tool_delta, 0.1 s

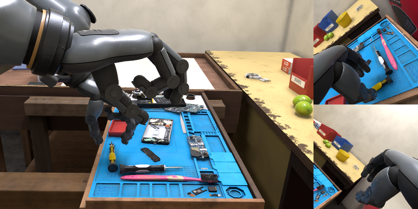R 2 133 355, 49 85 21, 78 -53 33, 31, tips 17 23 124, 26 71 125, 6 71 124, -13 40 66. L -85 288 555, 3 100 0, -99 3 -17, 37, tips 17 -18 124, 26 -72 125, 6 -72 124, -13 -40 67. Camera 353, 1 36 93, 100 -3 0

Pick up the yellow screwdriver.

R500500500500500500499t500500500i500500500m500500500r500500500 L501501504500500500492t500499500i500499500m500499500r500499500
